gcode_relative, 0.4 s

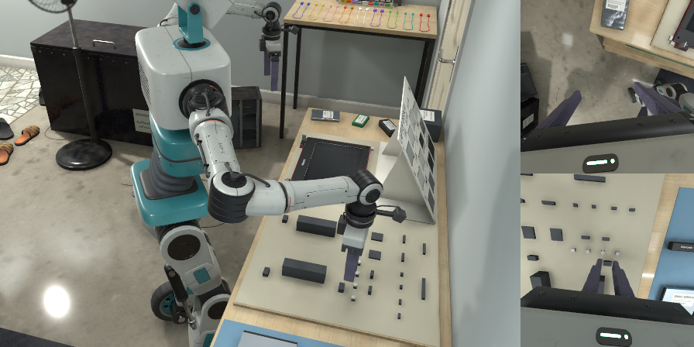R 306 -554 78, 0 1 -100, -63 -77 -1, 25. L 452 382 149, 0 0 -100, -17 -98 0, 128. Base. Camera -221 -1318 1003, 29 76 -58, 94 -34 1

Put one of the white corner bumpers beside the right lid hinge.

T1 G91 G1 X1.2 Y-29.8 Z-22.1 A-0.1 B0.3 C3.5 S25.0
